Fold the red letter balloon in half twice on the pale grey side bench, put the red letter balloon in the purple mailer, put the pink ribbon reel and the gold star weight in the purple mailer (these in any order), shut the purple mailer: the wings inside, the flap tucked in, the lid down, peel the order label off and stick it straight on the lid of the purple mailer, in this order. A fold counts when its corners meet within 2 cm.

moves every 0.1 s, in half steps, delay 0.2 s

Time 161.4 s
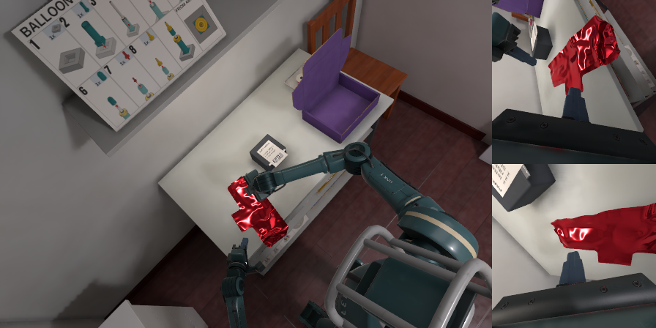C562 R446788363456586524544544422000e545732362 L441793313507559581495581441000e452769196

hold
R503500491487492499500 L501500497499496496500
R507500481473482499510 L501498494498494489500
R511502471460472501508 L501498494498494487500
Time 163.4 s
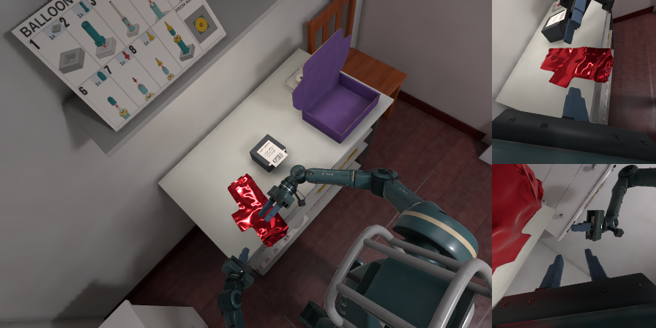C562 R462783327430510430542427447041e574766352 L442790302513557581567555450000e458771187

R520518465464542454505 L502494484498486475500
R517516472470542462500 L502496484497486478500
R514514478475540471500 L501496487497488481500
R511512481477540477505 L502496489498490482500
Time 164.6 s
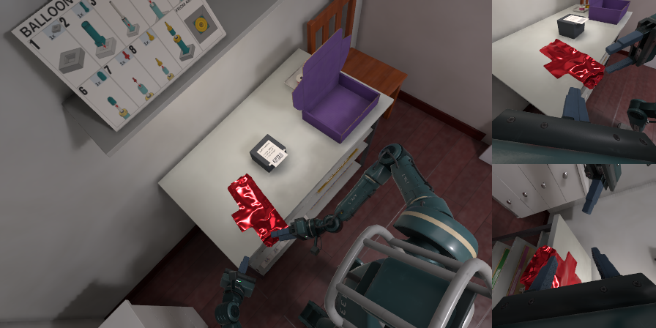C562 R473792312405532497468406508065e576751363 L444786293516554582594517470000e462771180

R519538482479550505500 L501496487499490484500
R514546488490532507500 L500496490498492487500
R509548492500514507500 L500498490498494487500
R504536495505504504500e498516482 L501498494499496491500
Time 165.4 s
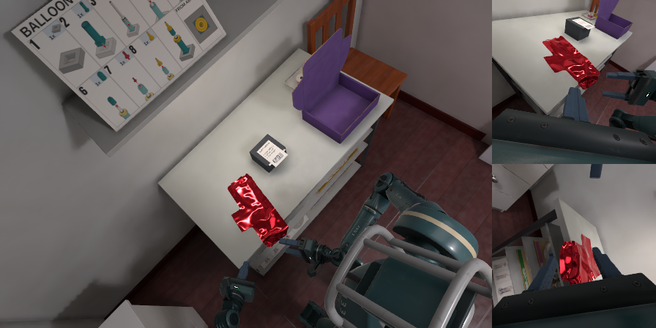C562 R477804308408530527479407531068e575769349 L444785290517553583598500480000e465770176

hold
R510504510506490501500 L510506518498498501500
R523508523513478501495 L520512540494498502500
R535510537520464501500 L532518565492498503500
R543512546524454503492 L539524582489498502500
R546516553524450503500 L543526589489498502500
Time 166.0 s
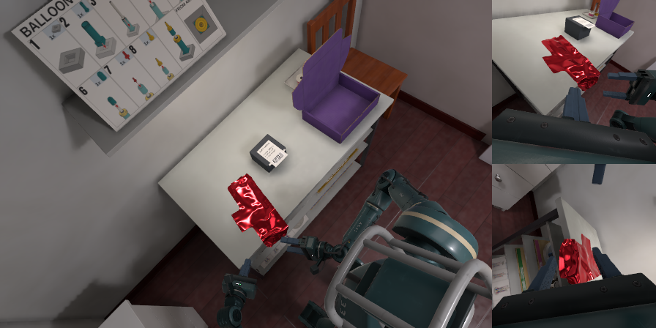C562 R480805311406528519477406523063e581763355 L447787295516555582598500481000e464773184

R544518557521450505500e553432539 L542524587489498502500
R533518555512456507500e524440532 L540522577489498502500
R521518553504462507500e496450527 L533518567491498501500e518520577
R516516552500464507500 L529516560492498503500e537522576
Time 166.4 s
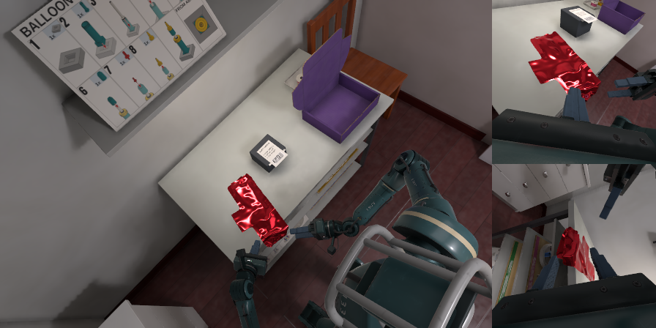C562 R489808322403523489477403499059e592749364 L455792314514562578598500482000e465780203

R513514547498468508500 L524516554492498503500e545522571
R510512537497474507500 L520512544494498502500e542516559
R505506518499484503500 L511508524e525510534
R501500504500494500500
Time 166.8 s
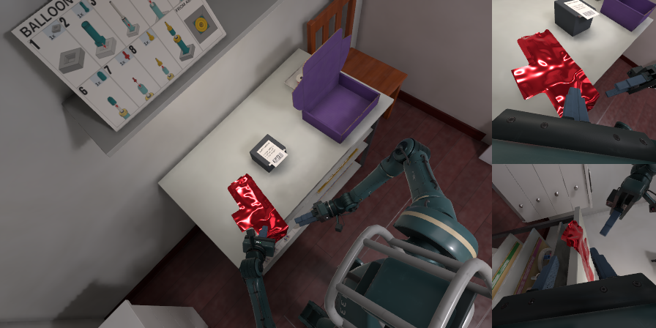C562 R493812333408518466483402494059e586742368 L461796326512566574599500483000e473784218

hold
hold
R495504489509502506500 L504508507497500499500
R489508476522504514495 L510520515496500501500
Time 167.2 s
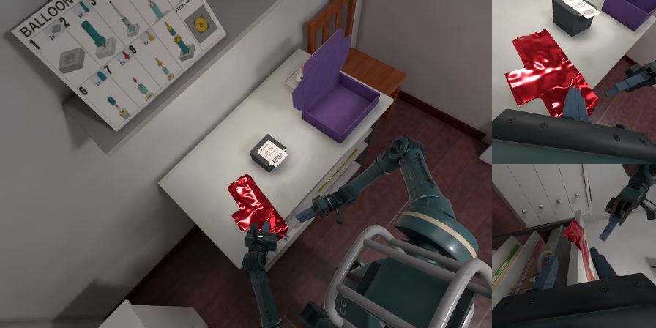C562 R493812334409518462484402493059e585741368 L462797328512567573599500484000e474785219

R483514464535506523500 L516530523494500502500e525504526
R476516458542508527493 L517538525494500502500e537506533
R473514460538508525500 L516538523493500500500e530506530
R470510467527508518500 L512532518494500502500e516502520
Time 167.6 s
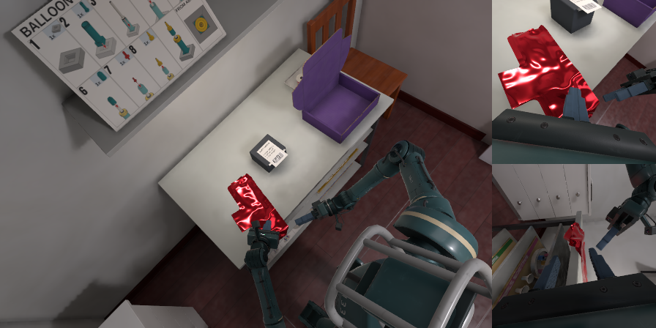C562 R490814329406513467495403476052e585750364 L464801332512569571599500484000e479785224

R465506477514504510500 L507522510
R464504486 L502516503
R464502490503500501500 L500516500
R464502490 L500514500
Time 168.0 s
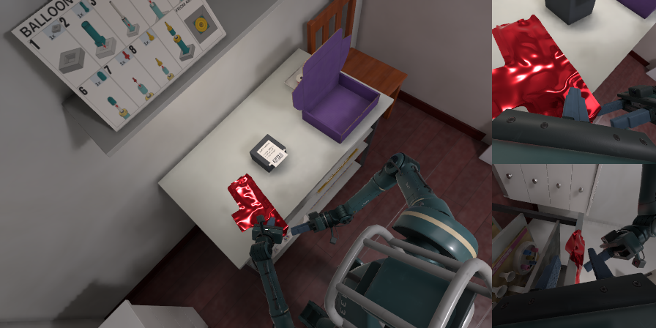C562 R483816322404507473505409460052e581757360 L467808335511572569599501483000e481786227

R464502490 L500514500
R467502491 L500512500
R479500495 L500508500
hold
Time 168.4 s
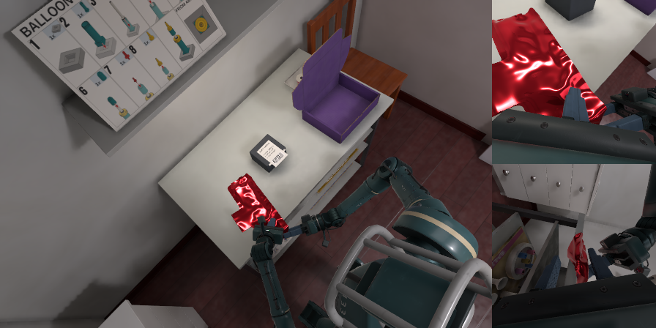C562 R476817320404507473505409459052e576759358 L466811335511572569599500484000e481786226

hold
R500502500
hold
hold
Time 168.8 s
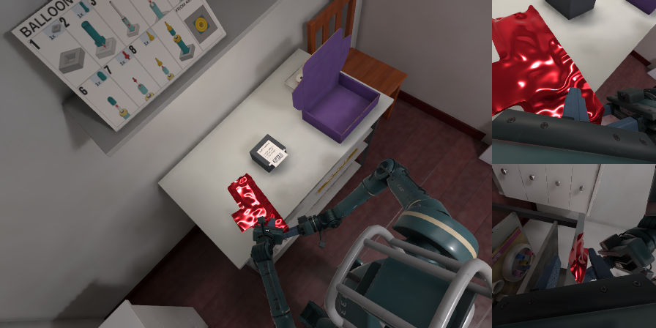C562 R474817320404507473505409459052e575760358 L467811335511572569599501484000e482786226

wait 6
R500498500497500499493 L504504495493498500500
R497496499494498499488 L508506490488498501500
R496494498 L508508487487500502500
R496494498497498499493 L507508488487500502500e507502507
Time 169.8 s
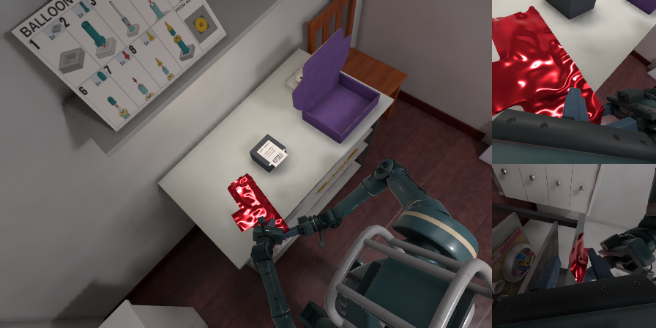C562 R474817320404507473504408460044e575759358 L467811334510573567599500484000e482786227

R497496499494498499500 L506508491488500501500e508500512
R498498501493500497493 L504508495488500501500e503498512
R500496500493500497500 L501510497489500502500e505498514
R500496500492500498494 L502510499489500502500e508498516
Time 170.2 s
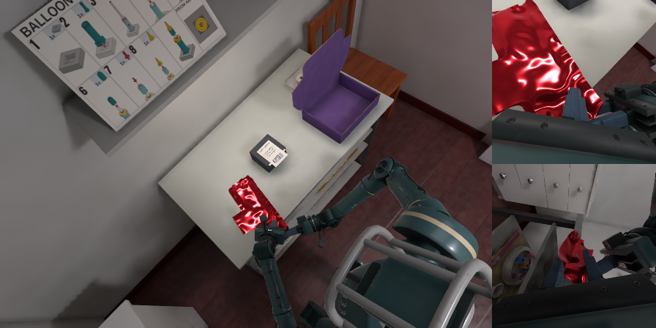C562 R474816320405507471504407463029e574759358 L468811333510578562599500484000e483786229

R500498500492500498500 L502510499488500501500e506498515
R500498500493502497493 L502510499488500501500e501496516
R500498500493502497500 L499510498488500501500e504496517
R500498500492500498495 L499510498488500501500e508496516
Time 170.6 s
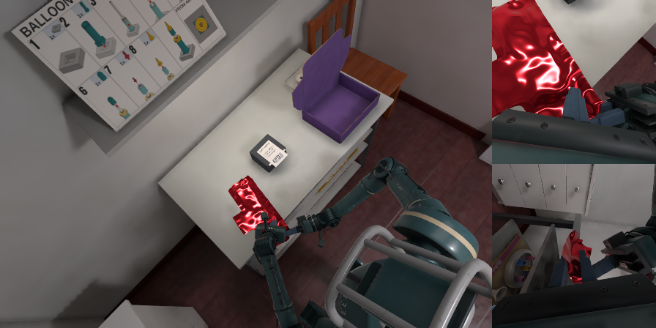C562 R474815319405507471503405469016e575758359 L468811333509582557599500484000e484785232

R498498501492500498500 L501510497489500502500e506498515
R498498501491500497497 L501510497489500502500
R501496502482502495500
R501494504470502491506
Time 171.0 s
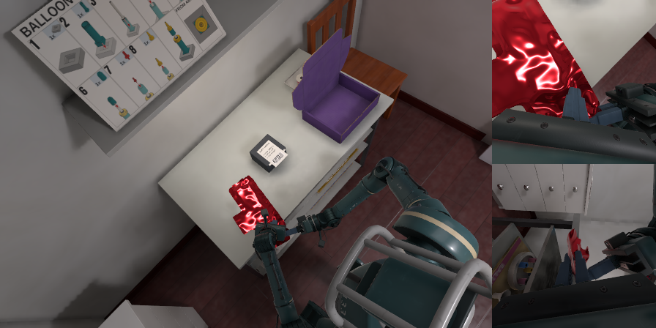C562 R474814319404507471501403474004e575758359 L468811333507585552599501484000e484785235

R501490504454504485500
R501486502439504481500
R503486501432504481500
R502486503432506481500
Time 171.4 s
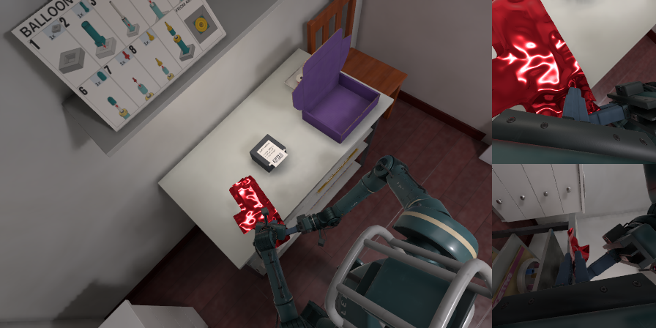C562 R474813320404507471492400500006e575756360 L468811333507586550599501484000e484784236

R502490503433506480500
R499490503433504480500
R498492504432504481500
R498494504431504479500
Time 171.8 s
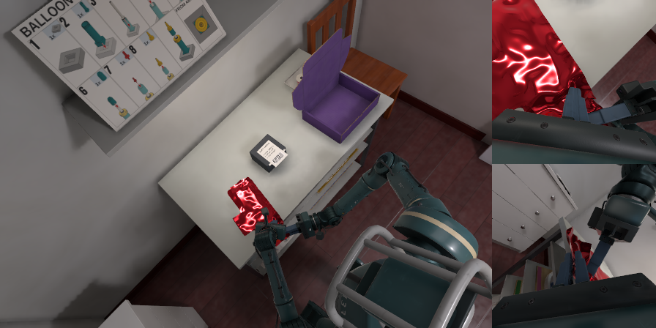C562 R474810320404507472479415548006e574753362 L468811333507586550599501484000e484784236

R499492506432504481500
R499492506434504482500
R498494504444504485500
R498496501461504488500
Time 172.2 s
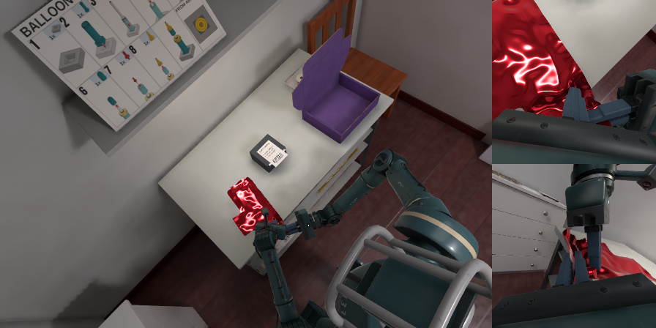C562 R474808321405507471471452583006e573751363 L468811333507586550599501484000e484784236

R504500495478502493500
R508500487
R509500482
R509500482
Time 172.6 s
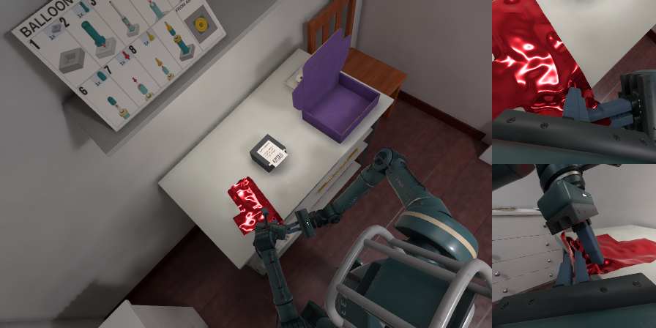C562 R475807320404507471470476592006e574751363 L468811333507586550599501484000e484784236

R510500483e502502499
R509500482
R508500480
R510502483503500501507
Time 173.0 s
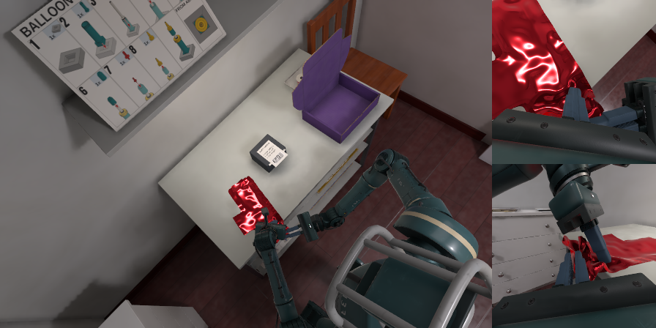C562 R477807317404507471471476592006e575751363 L468811333507586550599501484000e484784236

R512504492515500504500
R512504499529498507519
R515506504548496514500
R519510504560496517520
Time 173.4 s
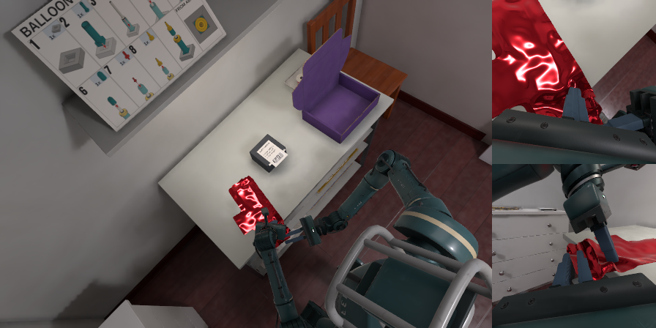C562 R479808314404507472471469590017e576752362 L468811333507586550599501484000e484784236

R522512504567496520500
R523510506569494521516
R519510514568494519500
R515512522569496521507
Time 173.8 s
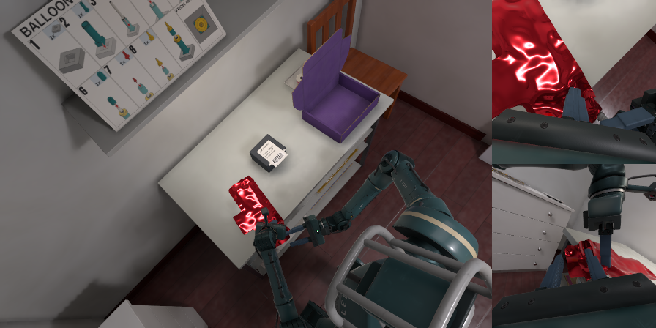C562 R483809315404507472475430567046e580753362 L468811333507586550599501484000e484784236

R511512534569496521500
R507512539568496519500e503492505
R503510537556496515500
R501508526538496510500
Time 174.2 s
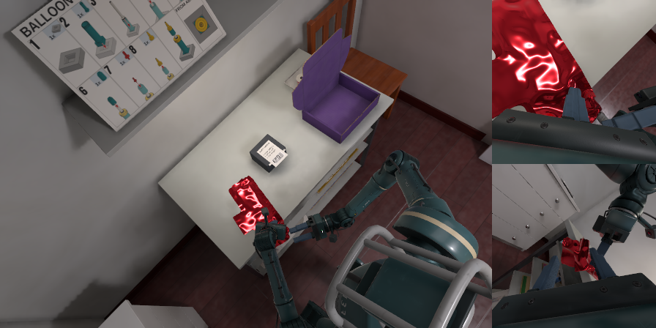C562 R486812320404507471486403522058e583753363 L468811333507586550599501484000e484784236

R500506514521498505500
R501502504507500503503
R500500500
hold
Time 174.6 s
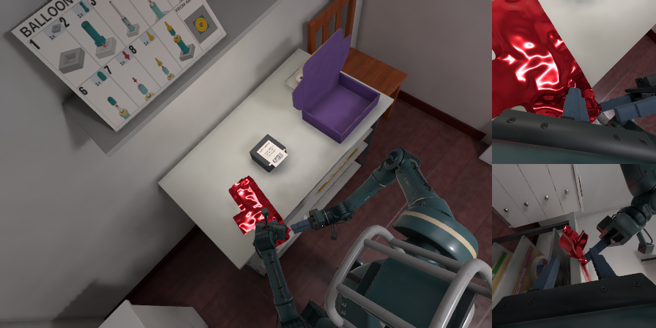C562 R487813325405507471493400497058e583752363 L468811333507586550599501484000e484784236

hold
hold
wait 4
L499490498e511498509
L498472497499500498500e520498515
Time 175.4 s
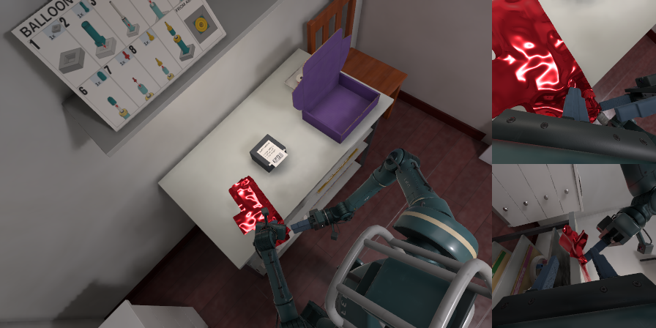C562 R487813325404507471493400498061e583752363 L468811333507586550599501484000e484784236

L493452493508502497500e514502503
L488446482515502497500
L481442472522504497500
L479442469527504496500
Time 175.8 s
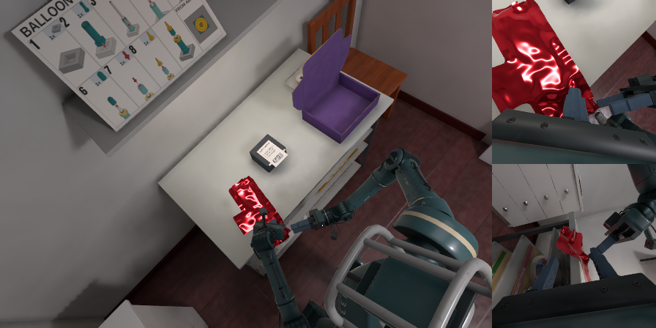C562 R487813325404507471493400498061e583752363 L467803331509583554599500483000e487785236

L482452473524504496500
L488464482518502495500
L493482490
L498494497
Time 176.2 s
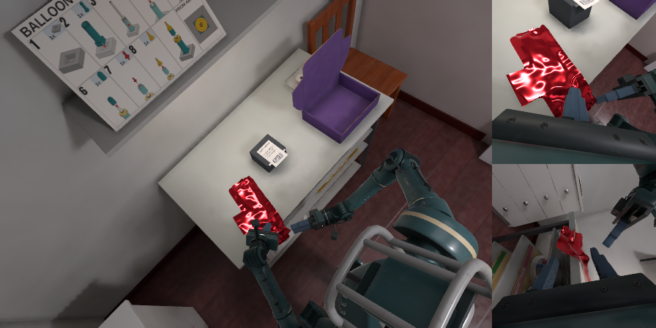C562 R487813325404507471493400498061e583752363 L464793325513573567598500481000e487787229

hold
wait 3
L499500503
hold
hold
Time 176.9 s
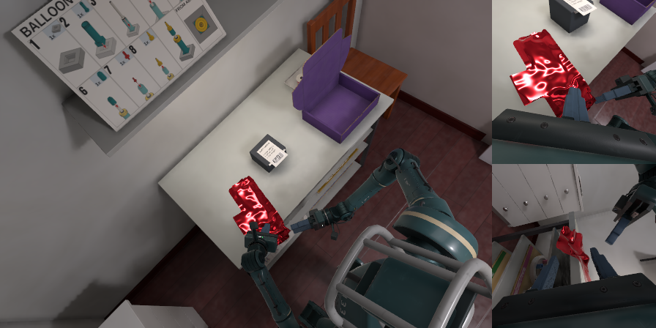C562 R487813325404507471493400498061e583752363 L463792325513572568598500481000e487787228

hold
R517506489501510497506 L494498485504500499500
R532512476501522497513 L486496468507500500500
R524514460499536498500 L476492451509500499500
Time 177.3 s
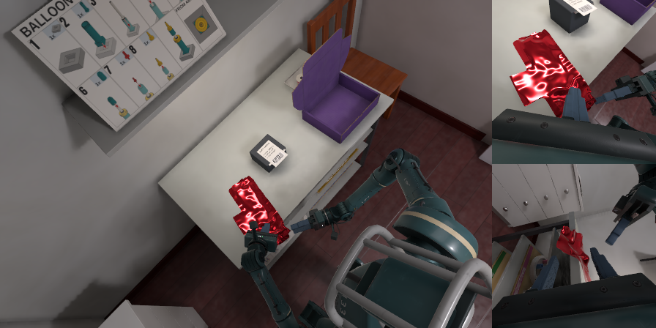C562 R488813324404508474493400498061e584753362 L463792324514571569598500481000e487787227

R500514447496546498506 L471490440511500498500
R466514436494552499500 L466490431512500497500e494506434
R440510437494554502500 L466490429512502497500e496502433
R433510447494548502500 L465490427512502497500e501500434
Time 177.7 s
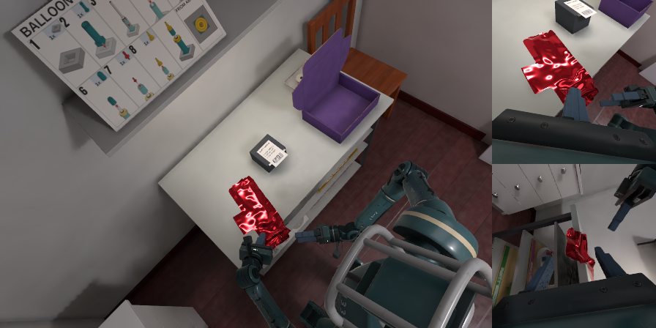C562 R488816314400509504491400503076e589767351 L457789312514566574598500481000e487789216

R442506467496538501500 L466490429513500498500
R454502500498522501500 L466490431513500498500
R465498526498508501500 L469490436512500497500
R470496542e482488520 L474492447511500498500
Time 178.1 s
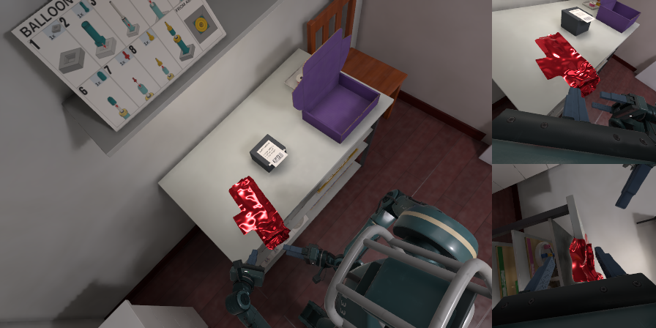C562 R476818306405509530494401509076e579780334 L450787297516558580598501480000e488788203

R475498538 L481494462506500498500
R484498526 L488496479
L496500493502500499500
hold
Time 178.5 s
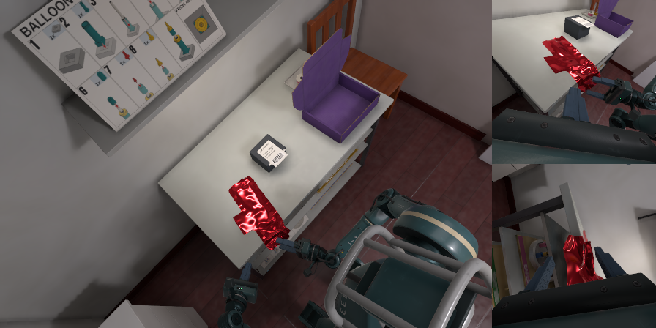C562 R471817314405508531494401509076e576778337 L446785288516553583598500481000e488787197

hold
R496494505496500498489
R494488509494500494476
R496488508494500494500
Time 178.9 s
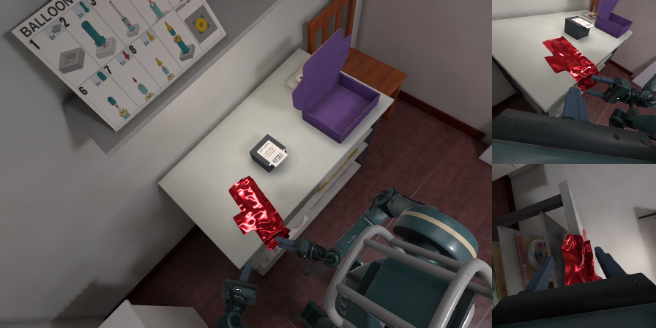C562 R470817314405509531494401510072e576778338 L446786288517553583598500480000e489787197

R499492503495500496476
R500492500493500497500
R500492500495500496481
R500494500496500498500
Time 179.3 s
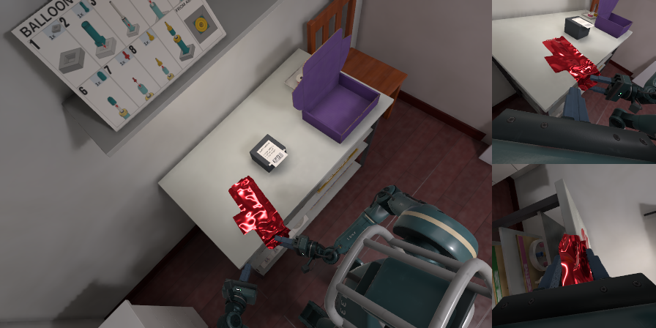C562 R470815315406514530490402514039e577777340 L446786288517553583598500480000e489788197

R500494500496500498483
R500494500496500498500
R500494500496500498491
R500494500495500496493
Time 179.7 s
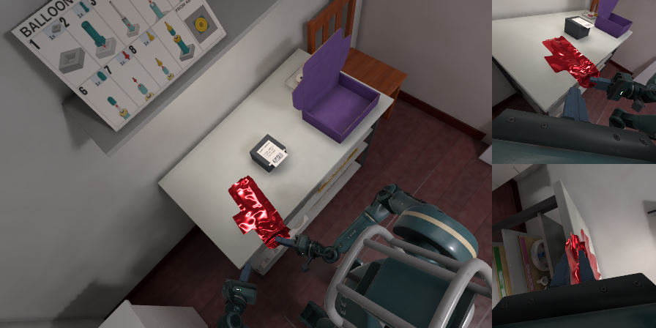C562 R470813315406516530488402517013e577776341 L446786288517553583598500480000e489788197

R500494500495500496493
hold
hold
R500500500
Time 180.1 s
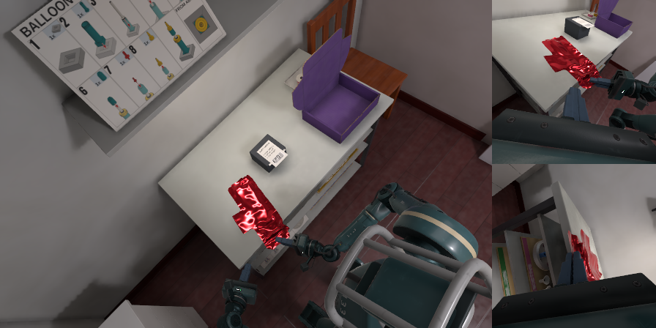C562 R470812315406519529486403520002e578775342 L446786288517553583598500480000e489788197

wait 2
L507510503500500486500
L513522508499500470500
L516526509497500463500
L516526509497500463500
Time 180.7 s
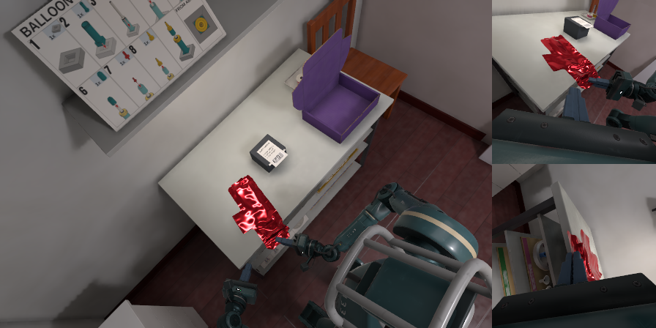C562 R470812315406519529486403520002e578775342 L447788289522551583598490481000e489788198

L516524509498498465500
L514524510499498462500
L514524510499500462500
L513524508498500465500
